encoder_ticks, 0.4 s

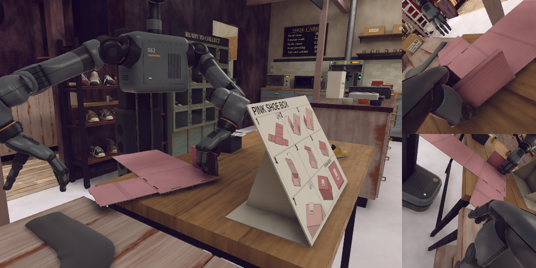R joints -14 65 15 87 96 -89 -90, 362 -565 848, -3 -13 -99, 24 96 -13, 96, tips 17 -13 122, 29 106 123, 6 107 125, -18 107 121. L joints 47 14 -52 79 70 -72 -47, 514 -101 827, 1 6 -100, 23 97 6, 3, tips 16 -37 124, 24 -57 125, 6 -56 124, -13 -55 120. Torso joints 676. Base. Camera 1129 -695 1119, -72 66 -20, 67 74 1
1888,2789,2216,3035,3139,1041,1026,96,17,-13,122,29,106,123,6,107,125,-18,107,121,2585,2210,1456,2950,2847,1226,1510,3,16,-37,124,24,-57,125,6,-56,124,-13,-55,120,676,0,0,2048

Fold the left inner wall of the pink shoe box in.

1888,2789,2214,3036,3138,1041,1027,96,17,-13,122,29,106,124,6,107,125,-18,107,121,2585,2210,1456,2954,2847,1225,1513,0,20,-63,113,23,-42,118,6,-49,121,-13,-53,119,676,0,0,2048
